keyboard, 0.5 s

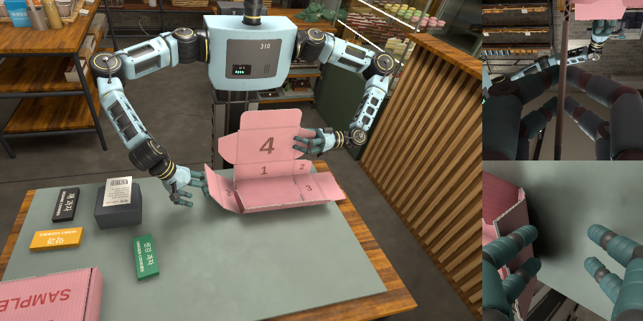R -87 692 589, 56 82 12, -80 57 -17, 45, tips 19 -31 131, 19 31 131, -19 30 131, -19 -31 131. L 239 608 783, -99 1 -16, 16 -3 -99, 0, tips 18 7 128, 19 -5 130, -19 -6 131, -19 6 131. Base. Camera 776, 5 67 74, 100 -7 0

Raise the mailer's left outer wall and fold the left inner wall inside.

R> d15 r10 w3 thumb 0 -1 1 L> a1 f1 s1 index 0 1 -1
